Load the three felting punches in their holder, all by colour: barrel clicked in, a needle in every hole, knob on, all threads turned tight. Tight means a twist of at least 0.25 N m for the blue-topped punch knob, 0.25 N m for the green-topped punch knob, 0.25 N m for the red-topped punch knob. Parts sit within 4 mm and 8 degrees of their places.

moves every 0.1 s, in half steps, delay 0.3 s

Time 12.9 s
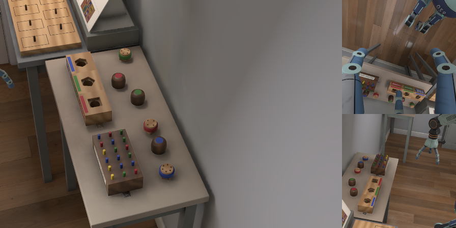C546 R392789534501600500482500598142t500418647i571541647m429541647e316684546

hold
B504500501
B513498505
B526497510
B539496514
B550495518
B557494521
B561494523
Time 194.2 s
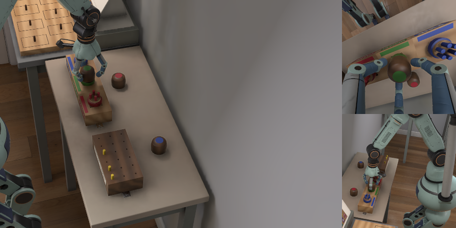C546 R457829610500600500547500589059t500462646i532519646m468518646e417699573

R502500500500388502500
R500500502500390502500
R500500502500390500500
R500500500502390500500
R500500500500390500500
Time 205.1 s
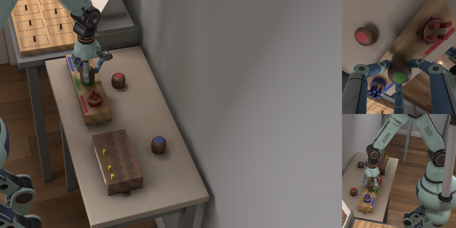C546 R457830610500600500413500451047t500471646i528516646m471516646e418699573

R500502500500610500500
R500502500500612500500
R500504500498612500500
R500504500498610500500m517488493
R500504500500610498500
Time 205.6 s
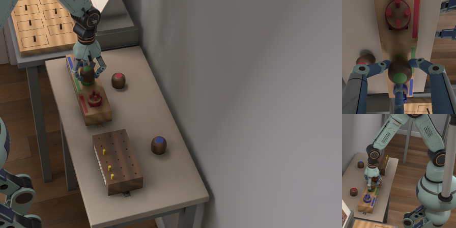C546 R457830610500600500406500533046t500471646i529515646m472517646e418699573

R500504500500610498500
R500504500500610500500
R500504502500610500500
R502504502500604500500
R502504502500566500500
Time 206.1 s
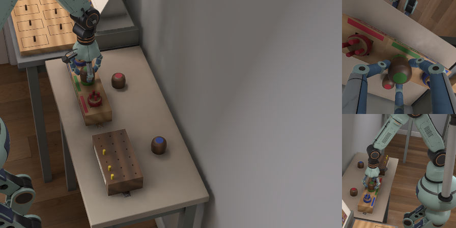C546 R456830610500600500480500598046t500471646i529515646m472516646e418699573

R502502500500524500500
hold
Rm516487493
R502504500500506498500
R502504500498546498500
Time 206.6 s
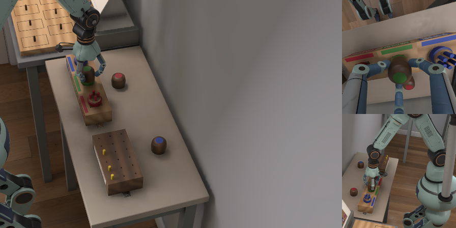C546 R456830610500600500540500592046t500471646i529515646m472516646e418699573

R502504502498586500500
R502504502500606500500
R502504500500604498500
R502504500500564500500
R502504500500522500500
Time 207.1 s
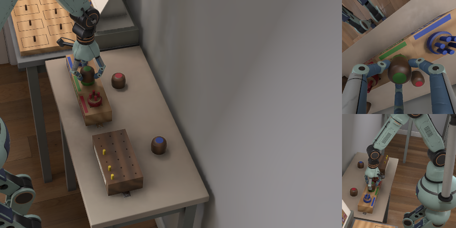C546 R456831610500600500575500566046t500470646i528515645m472515646e418699573

hold
hold
R502504500500544500500
R502506500500590500500
R502506500498606500500
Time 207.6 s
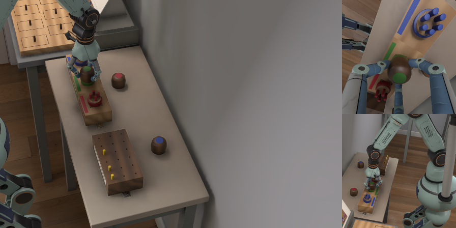C546 R456831610500600500595500532046t500470646i528515645m472515646e418699573

R502504500498602500500
R502504498500566498500
R502504498i482490493
R502504500500504500500
hold
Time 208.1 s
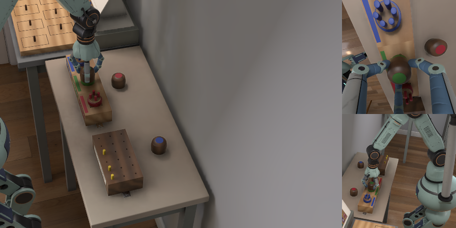C546 R456831610500600500590500456046t500470646i528515645m472515646e418700574

hold
R502504500498530500500
R502506500498562500500
R502506500500576500500
R502504500500572500500t500516494i481493493m515486493
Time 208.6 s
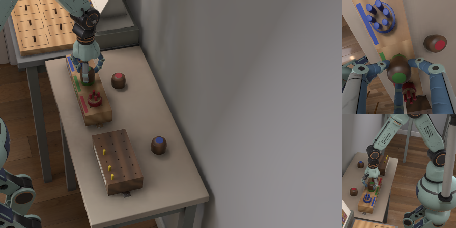C546 R456831610500600500586500450046t500470646i529514645m472515646e418699573

R502504500500546500500
Ri479498494m513483493
hold
Ri479499494m512481493
R502504500500506500500
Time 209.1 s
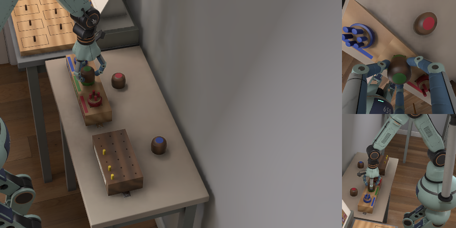C546 R456831610500600500549500413046t500470646i530510645m474518645e418700574

R502504500500526500500i478500494m512480493
R502504500500542500500
R502504500498532498500
R502504500498514498500t500515495i477501494m511479492
R502502498500506500500
R500502498t500516494i479503494m513476491
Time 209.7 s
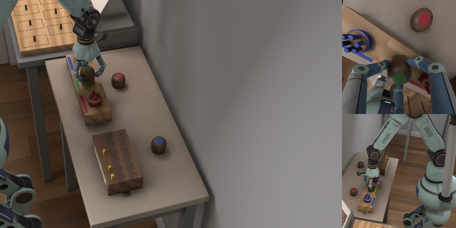C546 R456831610500600500535501406046t500470646i530511645m473517646e418700574

hold
R498502500500506500500
R498504500500526500500i480504495
R498504500500544500500
R498504498500534500500i479505494m517484491
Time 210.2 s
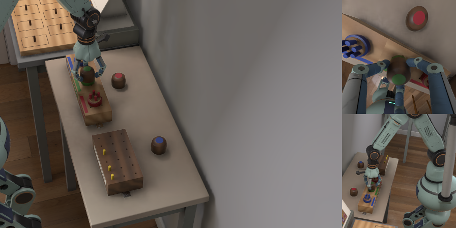C546 R457831611500600500530500405046t500469646i527511645m472518646e418700574

Ri477505493m520487491
hold
hold
Rt500507498i488502498m510492497
Rt500499500i500499500m500499500
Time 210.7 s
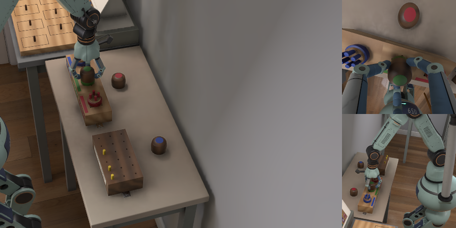C546 R457831611500600500510500400045t500472645i529510645m468512646e418700574

Rt500498500i502501500m498501500
Rt500496500i503503500m496502500
R500502498t500489500i507508500m492506500
Rt500487501i508510501m495507501
Rt500491501i505508501m498506501
Ri501505501
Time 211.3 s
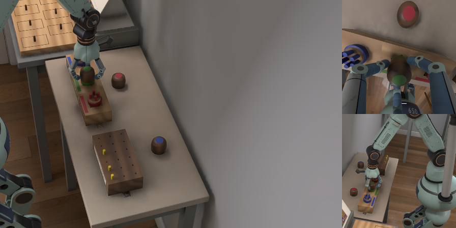C546 R457832610500600500508500400053t500468646i532511645m465514646e418700574

R500490500m501502500
R500474500
R500460500i500501500
R500450500i500501500
R508452503500484500500
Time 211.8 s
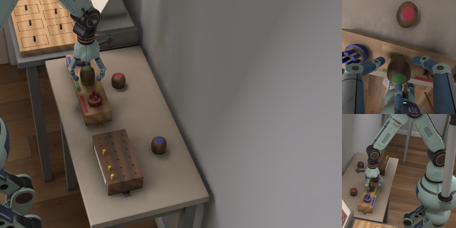C546 R457830610500600500508500400070t500457647i538521647m462521647e418700574

R521466510500456500500
R534482518500438500500
R544494521500432502500
R546498521500432502500
R548500521500430500500
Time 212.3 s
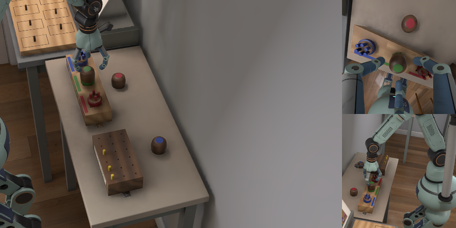C546 R459819612500600500530500404070t500457647i537521647m463521647e413695569

R546502521500430498500
R546502521500430500500
R546504521500430500500
R546508521500430500500
R540520518500430500500
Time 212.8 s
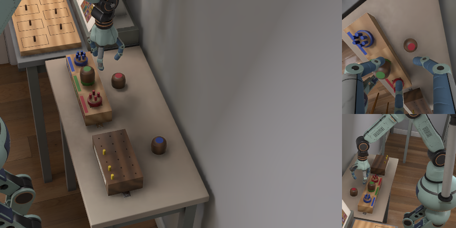C546 R472819617500600500582500442070t500457647i537522647m463521647e420701574

R529534513502430500500
R515544508502432500500
R506550503502430500500
R502546500500430500500
R500540500500430500500
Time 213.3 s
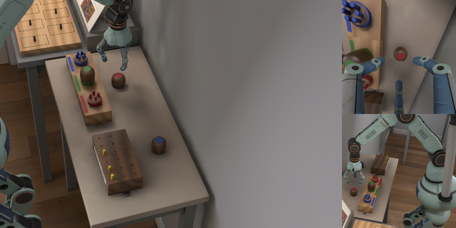C546 R482824622500600500600500504070t500457647i537522647m463521647e428708578

R500534500500430500500
R500524500502432500500
R500516500502446500500
R500506500500474500500
hold
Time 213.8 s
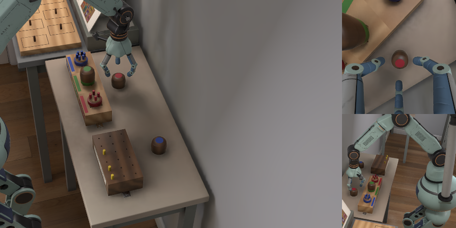C546 R483835622500600500576500565070t500457647i537522647m463521647e432714582

hold
R500512502
R502524502
R502526502
R502526502
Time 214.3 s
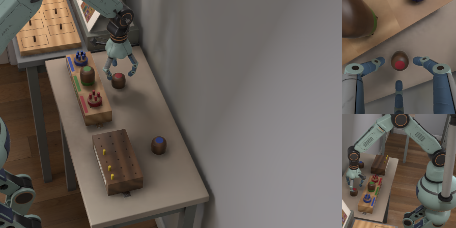C546 R483837622500600500563500577070t500457647i537522647m463521647e433715582

R500528500
R500532500
R500524500
R500516500
R500508500
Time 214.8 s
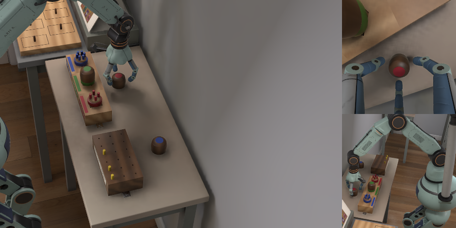C546 R483845622500600500564500577070t500457647i537522647m463521647e435720584

hold
R500500500
hold
Rt500505500i496497500m505497500
hold
Rt500505500i496498500
Rt500505500i495498500m505497500
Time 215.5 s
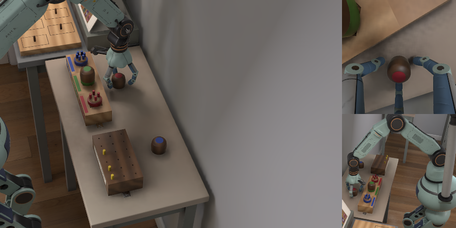C546 R483848623500600500564500577070t500457647i537522647m463521647e437722585

Rt500505500i495498500m505497500
Rt500505500i495497500m505497500
Rt500505500i495497500m505497500
Rt500501500i495497500m501500500
Rt500506498i493496497m508495497
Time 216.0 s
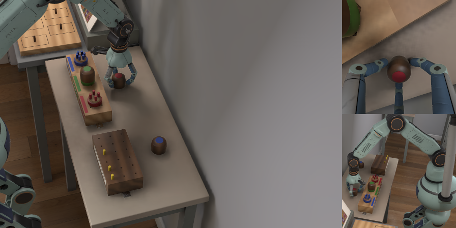C546 R483848623500600500564500577055t500465647i531518647m470517647e437722585

Rt500512496i485491494m516491493
R500498500t500518494i479488491m522487490
R500486500t500517494i480488491
R500470500500496498500
R500450500500470500500m521489491
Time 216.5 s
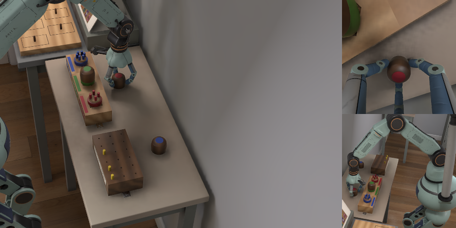C546 R483848623500600500564500577048t500467646i528516646m472516646e437722585

R500434500500444500500i481488492
R500420500500432500500
R497416494500428500500
R487430473500428502500
R477450449500430502500
